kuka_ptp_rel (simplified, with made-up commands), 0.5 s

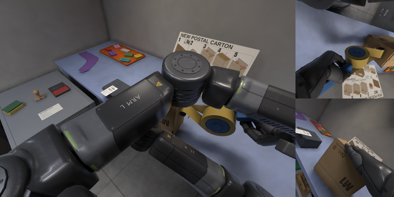R joints 55 -18 -77 93 -10 -87 62, 410 265 938, 43 19 -88, 81 35 47, 29, tips 55 104 74, 27 144 96, 5 153 101, -17 145 97, -41 125 83. L joints 100 -12 -97 76 64 -112 -53, 496 -30 1010, 70 69 -15, 10 11 99, 15, tips 19 -31 125, 21 -63 125, 4 -58 124, -12 -52 120, -27 -56 108. Torso joints 263. Base. Head 35 40. Camera 94 47 1358, 59 44 -68, 57 -82 -4

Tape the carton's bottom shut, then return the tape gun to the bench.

R: GRIP(14.6)
R: SET_index({index_x -0.5, index_y -1.1, index_z 0.7})
R: SET_middle({middle_x -1.0, middle_y -1.7, middle_z 0.1})
L: PTP_REL {A1 2.72, A2 0.14, A3 2.41, A4 -0.43, A5 1.29, A6 -1.84, A7 -2.00}
L: GRIP(0.4)
